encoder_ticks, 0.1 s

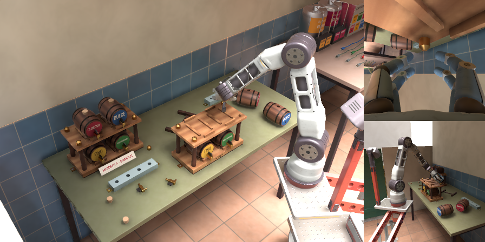R joints 32 13 128 -77 47 37, 607 -407 243, -13 -76 -63, 99 -16 -1, 42, tips 18 -29 147, 18 29 146, -18 29 146, -18 -29 146. Torso joints 366. Base. Camera 925 1134 1329, -5 -78 -63, -100 6 0
2414,2199,3503,1170,2585,2474,42,18,-29,147,18,29,146,-18,29,146,-18,-29,146,366,0,0,2048

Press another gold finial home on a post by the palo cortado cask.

2414,2199,3501,1173,2586,2470,41,18,-29,147,18,29,146,-18,28,146,-18,-29,146,366,0,0,2048
